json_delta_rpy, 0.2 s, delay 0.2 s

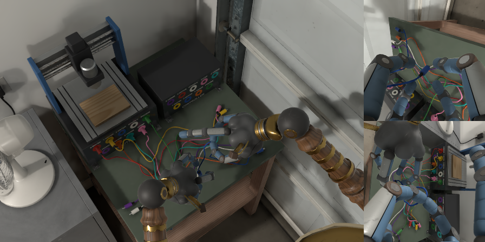R 620 -232 1116, 55 50 -67, 78 -59 20, 0, tips 0 -7 163, 118 0 177, 0 9 163, -129 0 171. L 617 -174 948, 15 -65 -75, -77 40 -50, 55, tips 0 37 179, 38 0 179, 0 -38 179, -38 0 179. Base. Camera 158 167 2301, 42 -27 -87, -58 -81 -3

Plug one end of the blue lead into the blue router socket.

{"left": {"position": {"x": 5.3, "y": -5.0, "z": -6.4}, "grip": 0.08, "thumb": {"thumb_x": 0.0, "thumb_y": -8.4, "thumb_z": 0.1}, "index": {"index_x": -8.4, "index_y": 0.0, "index_z": 0.3}, "middle": {"middle_x": 0.0, "middle_y": 8.7, "middle_z": 0.2}, "ring": {"ring_x": 8.0, "ring_y": 0.0, "ring_z": 0.2}}}
